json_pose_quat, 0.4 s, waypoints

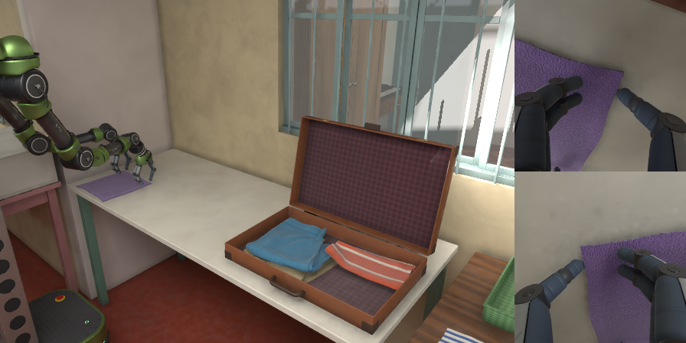R 628 -47 808, -6 0 -100, -100 3 6, 41, tips 0 -30 146, 12 29 147, -12 29 147. L 635 175 809, -6 0 -100, 98 18 -6, 42, tips 0 30 146, 12 -29 146, -12 -29 147. Base. Camera -509 -1820 1699, 69 61 -39, 66 -75 -2
{"right": {"position": [0.628, -0.047, 0.808], "rotation": [0.019, 0.696, -0.717, -0.021], "gripper": 0.041, "thumb": [0.000, -0.030, 0.146], "index": [0.012, 0.029, 0.147], "middle": [-0.012, 0.029, 0.147]}, "left": {"position": [0.635, 0.175, 0.809], "rotation": [0.021, -0.640, -0.768, 0.019], "gripper": 0.042, "thumb": [0.000, 0.030, 0.146], "index": [0.012, -0.029, 0.146], "middle": [-0.012, -0.029, 0.147]}, "base": [0.000, 0.000, 0.000]}

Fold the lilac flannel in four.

{"right": {"position": [0.628, -0.047, 0.799], "gripper": 0.042, "middle": [-0.012, 0.028, 0.147]}, "left": {"position": [0.635, 0.174, 0.801], "index": [0.012, -0.029, 0.147]}}
